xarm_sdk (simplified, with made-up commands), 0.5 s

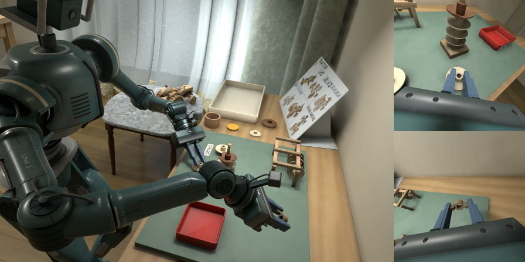R 684 -266 1012, 75 24 -61, 24 -97 -9, 37. L 468 63 896, 53 -63 -56, -76 -65 0, 18. Base. Camera 520 -787 1527, -7 85 -51, 99 13 7
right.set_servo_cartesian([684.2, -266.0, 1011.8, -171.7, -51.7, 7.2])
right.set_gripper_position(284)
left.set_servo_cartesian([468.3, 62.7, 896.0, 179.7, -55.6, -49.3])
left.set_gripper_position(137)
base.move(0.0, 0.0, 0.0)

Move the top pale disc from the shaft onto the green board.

right.set_servo_cartesian([684.3, -265.9, 1011.7, -171.7, -51.7, 7.2])
right.set_gripper_position(209)
left.set_servo_cartesian([468.4, 62.7, 895.1, 179.2, -55.2, -48.9])
left.set_gripper_position(399)
base.move(-0.2, 0.3, 0.0)
